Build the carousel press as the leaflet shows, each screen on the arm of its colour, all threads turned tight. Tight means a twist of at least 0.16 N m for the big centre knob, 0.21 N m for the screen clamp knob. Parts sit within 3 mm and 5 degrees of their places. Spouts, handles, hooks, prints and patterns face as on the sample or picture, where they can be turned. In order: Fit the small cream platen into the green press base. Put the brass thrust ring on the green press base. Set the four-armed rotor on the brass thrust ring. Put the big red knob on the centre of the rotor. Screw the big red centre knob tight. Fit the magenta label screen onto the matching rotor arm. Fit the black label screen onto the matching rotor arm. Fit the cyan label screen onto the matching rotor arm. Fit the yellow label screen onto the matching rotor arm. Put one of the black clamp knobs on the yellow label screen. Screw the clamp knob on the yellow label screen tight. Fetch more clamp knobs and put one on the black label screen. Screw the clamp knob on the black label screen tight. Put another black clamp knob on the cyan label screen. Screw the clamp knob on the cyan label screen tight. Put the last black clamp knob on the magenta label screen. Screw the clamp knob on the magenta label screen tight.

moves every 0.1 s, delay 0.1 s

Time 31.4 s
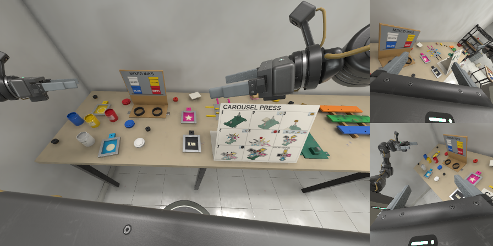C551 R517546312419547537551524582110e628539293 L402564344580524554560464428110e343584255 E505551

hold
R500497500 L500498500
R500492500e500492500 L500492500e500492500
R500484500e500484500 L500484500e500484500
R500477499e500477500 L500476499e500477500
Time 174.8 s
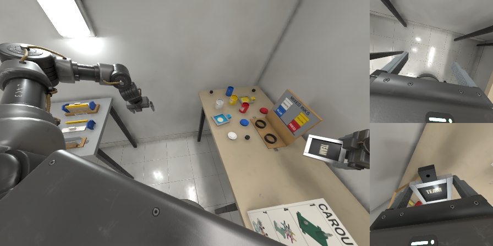C552 R647616299529591529456540420099e651536227 L426646385498594534600500507110e381549333 E520552

L440521517499519512500e481516486
L447517516499517510500e486510490
Re500500500 L455514514500515509500e491508493
L470510509500510507500e494508495
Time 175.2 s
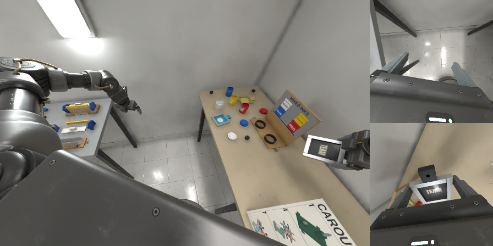C552 R647616299529591529456540420099e651536227 L406653391493594534598514484110e377554329 E520552

L482506505500506504500e496508496
L493502503
hold
hold
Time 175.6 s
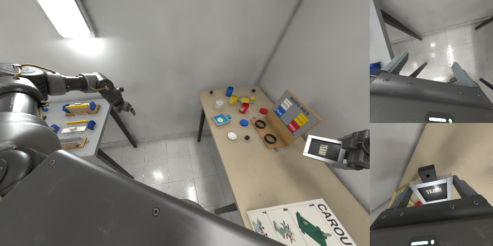C552 R647616299529591529456540420099e651536227 L396656394490593534594520474110e375557327 E520552

hold
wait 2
B500500495
B500500486
B500500474
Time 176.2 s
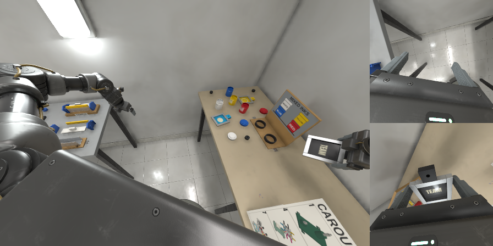C552 R647616299529591529456540420099e651536226 L397656394490593534595520474110e376557328 E520552

L502499500 B500500464
R502500498 B500500454
L502499500 B500500445
R501500498 B501500437
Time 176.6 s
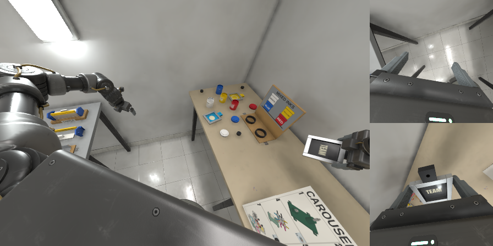C552 R647616299529591529456540420099e651536227 L397656394490593534595520474110e375557327 E520552

L501500500 B501500432
L501500500 B500500426
B500500422
L501499499 B500500419
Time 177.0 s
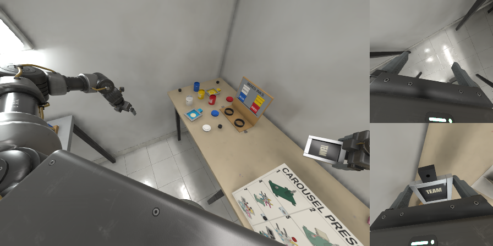C552 R647616299529591529456540420099e651536221 L397656394490593534595520474110e379557331 E520552

B500500419
R500499499500501500500 B500500417
B501500418
B501500421
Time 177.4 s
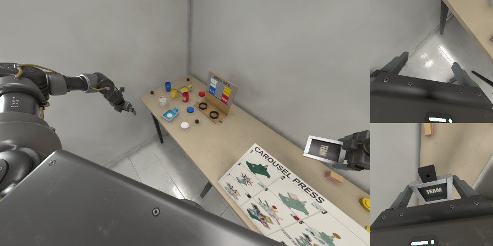C552 R647616299529591529455540420099e651536222 L397656394490593534594520474110e378557331 E520552

B500500425
B500500433
B500500439
L498500499 B500500447
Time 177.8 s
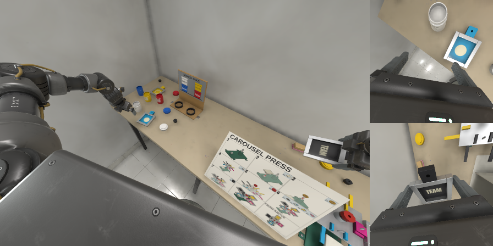C552 R647616299529591529455540420099e651536223 L397656394490593534594520474110e377557330 E520552

R498499501 L498500500 B500500456
L498500500 B501500465
B501500475
R499500501 B500500486
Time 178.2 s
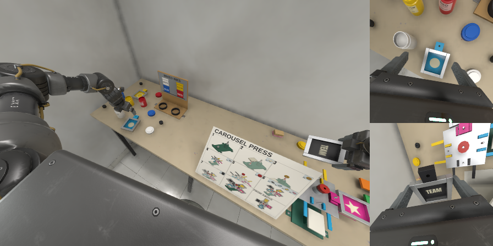C552 R647616299529591529455540420099e651536226 L397656394490593534594520474110e376557329 E520552

R499500501500499500500 L498500499
hold
hold
hold
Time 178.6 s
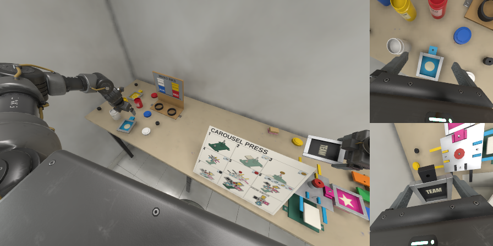C552 R647616299529591529456540420099e651536227 L396656394490593534595520474110e375557328 E520552

hold
hold
R500499500
hold
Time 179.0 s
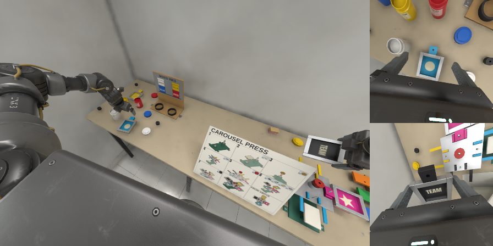C552 R647616299529591529456540420099e651536227 L396656394490593534594520474110e374557327 E520552

hold
hold
R504503504500500501500
R509508509500500502500
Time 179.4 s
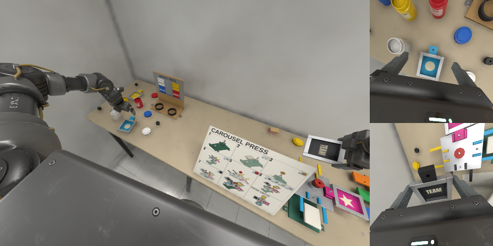C552 R647616300529591529456540420099e651537227 L397656394490593534595520474110e375557327 E520552

R515516517499500504500
R519524522499499505500
R517533521498499505500
R511540515498500506500
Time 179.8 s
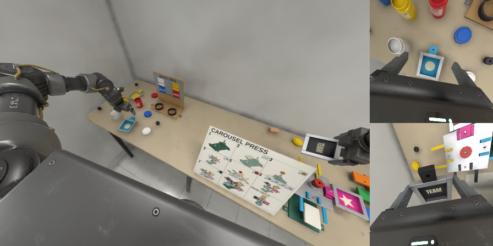C552 R652622306524593528454536419099e651539231 L397656394490593534595520474110e375557328 E520552

R499543504498500508500
R489544495498499511500e500518506
R481540488498498514500
R477532485498497516500
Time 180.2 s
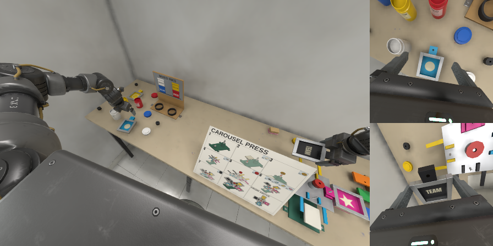C552 R652641308511596524451526417099e650548236 L396656394490593534594520474110e374557327 E520552

R474524481497496517500
R471518480497496516500
R470515479498497515500
R470514478498498515500
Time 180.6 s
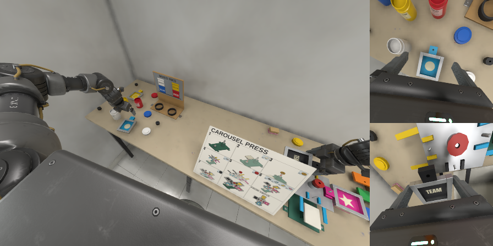C552 R642650302491597521450514414099e651553233 L396656394490593534594520474110e374557327 E520552

R473512479498498513500
R478509483498498511500
R484506489499498508500
R490504494499499505500
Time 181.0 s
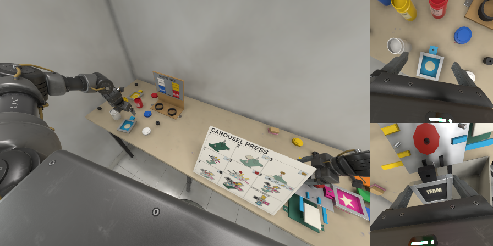C552 R631656293471594517452501412099e652557228 L396656394490593534595520474110e374557328 E520552

hold
R499500499
hold
hold
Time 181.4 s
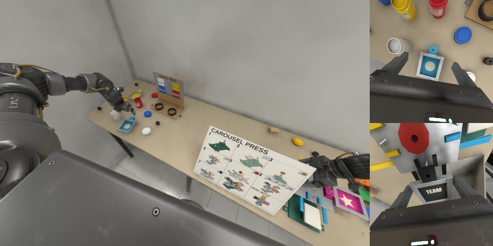C552 R629656292468593516452499412099e652558228 L397656394490593534595520474110e374557327 E520552

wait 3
R500501500
R501502500
R501505500500500499500
R501506500
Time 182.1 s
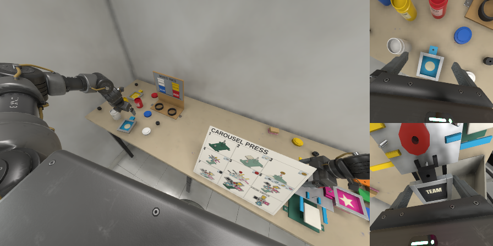C552 R630657292469594516452500412099e652558228 L397656394490593534595520474110e375557327 E520552

R500507500
R500506500
hold
R500501500
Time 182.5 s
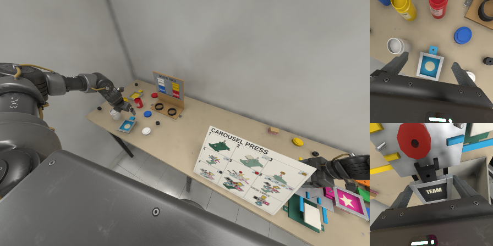C552 R630660292469594516452500412099e652559229 L397656394490593534594520474110e374557327 E520552

hold
R500500500
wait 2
R500503500
R500507500
R500511500
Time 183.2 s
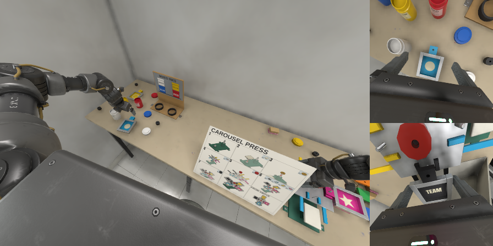C552 R630661292469594516452500412099e652560229 L397656394490593534595520474110e375557327 E520552

R500512499
R500510500
R500507500e499501503
Re499497502
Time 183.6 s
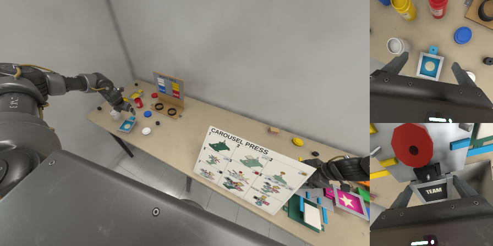C552 R630665292469594516452500412099e651562231 L396656394490593534594520474110e374557327 E520552

hold
hold
hold
hold
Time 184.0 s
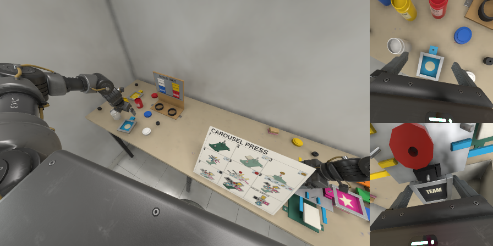C552 R630666292470594516452500412099e651562231 L397656394490593534595520474110e375557328 E520552

R500501499500500500511 L499505498498500498500
L497511496495500496500
R500497499 L493521494492499493500
R500492500 L492529492490499491500
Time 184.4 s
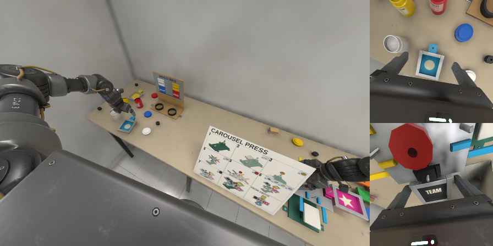C552 R630666292469594516452500412110e651562231 L395661393495596528596513473110e375559328 E520552

R499485501 L492534492490499492500
R499481501 L493534493492500493500
R500481501 L496530496495500496500
R500486500 L498523498
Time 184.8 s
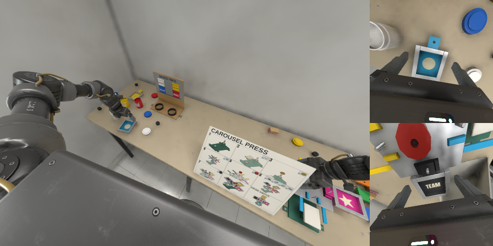C552 R630659292470594517452500412110e652559229 L392674390504598517596500473110e380567330 E520552

R500492499 L501512500
L500504499500500500500
hold
R500500500
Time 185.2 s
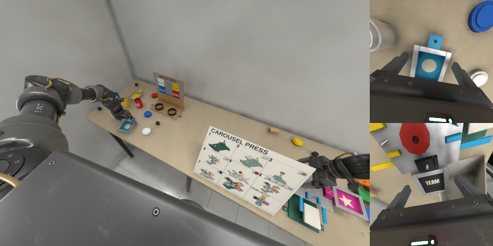C552 R629657292470594516452500412110e652558228 L392678390504599517596500473110e381569331 E520552

hold
hold
L500501500
L500503500
L501508500
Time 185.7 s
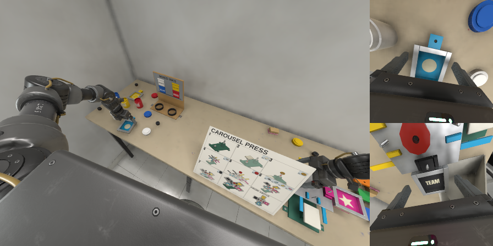C552 R629657292469594516452500412110e652558228 L392678390504599517596500473110e381569331 E520552

L501511500
L500513500
L499512500
hold
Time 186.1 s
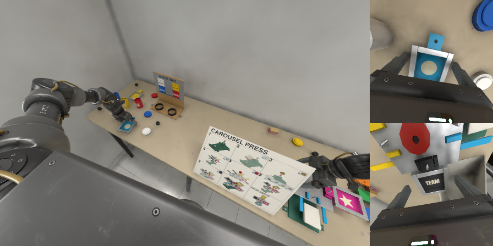C552 R629657292470594516452500412110e652558228 L393682390504599516596500473110e383572332 E520552

L500502500
hold
L500500500500500500460
L500500500500500500460
L500500500500500500460
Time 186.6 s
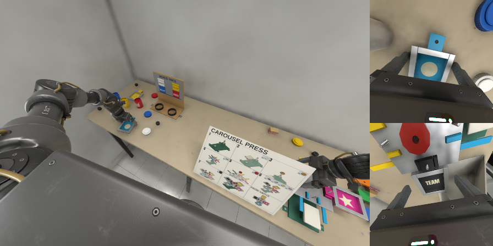C552 R629657292469594516452500412110e652558228 L393684390504599517596500473109e383573332 E520552

L500500500500500500490
L500496500500500500490
L500490500500500500490
L500481500
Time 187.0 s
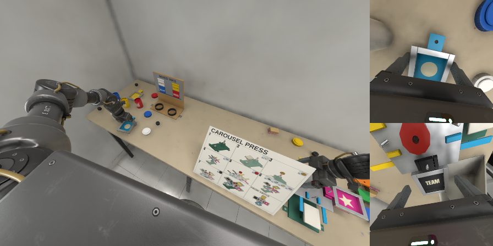C552 R629657292470594516452500412110e652558228 L393683390504599517596500473099e383572332 E520552

L500473499
L500472499
L500479499
L500488500
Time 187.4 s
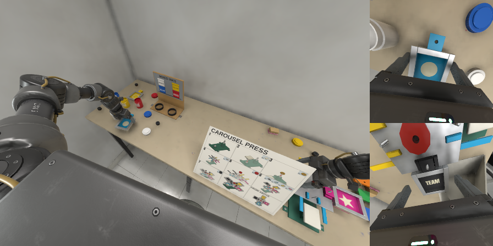C552 R629657292469594516452500412110e652558228 L393673390504598517596500473099e379566330 E520552

hold
hold
hold
hold
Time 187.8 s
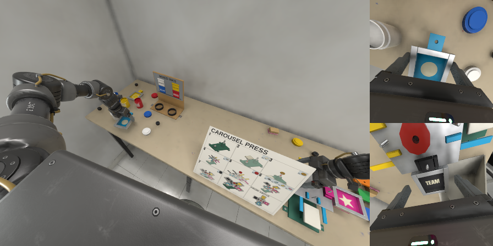C552 R629657292470594516452500412110e652558228 L393671390504599517596500473099e378565330 E520552

hold
hold
R506495503501500496500 L505494498502498501500
R512489508502501491500 L511488496505496502500
R522479514503503484500 L519479493508493503500
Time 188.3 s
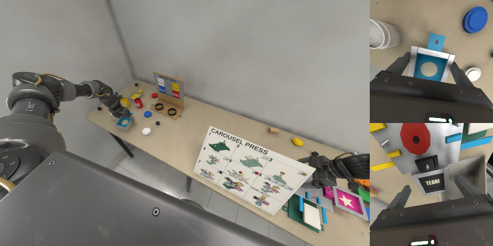C552 R630657292471594517452501412110e652557228 L393671389504598518597501474099e378565329 E520552

R529472519503505478500 L526471490509490504500
R534466522503505474500 L532465488509489503500e492483495
R534464521503505473500e496479515 L535464487508489501500
R525470511503504478500e497481509 L536465486504490498500
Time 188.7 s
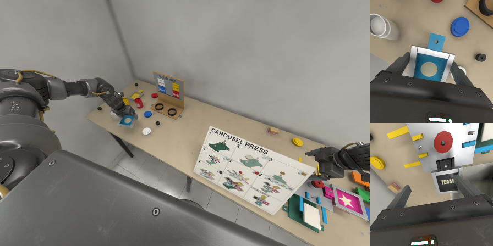C552 R643644301504597522450521416110e652549232 L405658385496595531599508489099e373557326 E520552

R512477500502503484500 L537464486502491496500
R500489489501502491500 L536465485500491495500
R493495484 L534467485500492495500
R492500485 L529472487500493496500
